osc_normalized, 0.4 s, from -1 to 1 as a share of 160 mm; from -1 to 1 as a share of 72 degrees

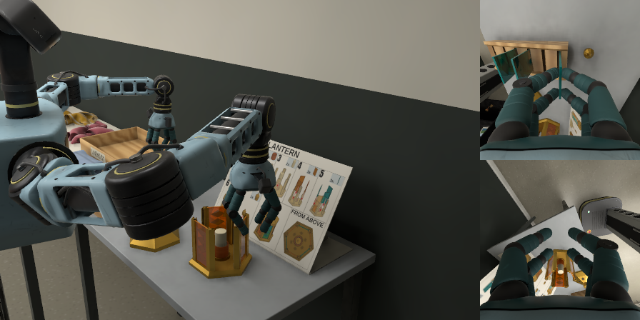R 427 -291 271, 0 0 -100, -98 18 0, 22, tips 18 -19 131, 19 20 131, -19 19 131, -19 -19 131. L 453 449 179, -10 -3 -99, 96 26 -11, 0, tips 18 8 131, 19 -7 131, -19 -8 131, -19 8 131. Base. Camera 61 -1004 704, 40 84 -35, 90 -43 1

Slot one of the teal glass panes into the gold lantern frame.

[0.000, 0.000, 0.000, 0.000, 0.000, 0.000, 0.60, 0.000, 0.000, 0.000, 0.000, 0.000, 0.000, 0.000, 0.000, 0.000, 0.000, 0.000, 0.000, 0.055, -0.132, 0.303, 0.000, 0.000, 0.000, 1.00, 0.000, -0.031, -0.021, 0.000, 0.043, -0.029, 0.000, 0.043, -0.031, 0.000, -0.043, -0.030, 0.000, 0.000, 0.000]
